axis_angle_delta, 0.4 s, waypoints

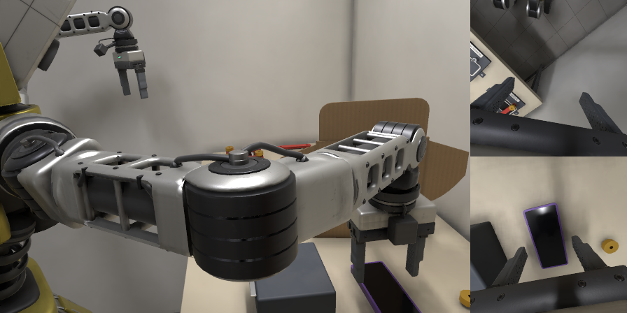R 415 -499 48, 0 0 -100, 80 -59 0, 76. L 399 285 272, 0 0 -100, 0 100 0, 110. Base. Camera -22 -695 423, 58 73 -35, 76 -65 -9

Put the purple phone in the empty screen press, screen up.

right position: -0.1 0.0 -2.9; rotation: 0.62 -0.68 0.39 0.1
base: 0.0 0.0 0.0
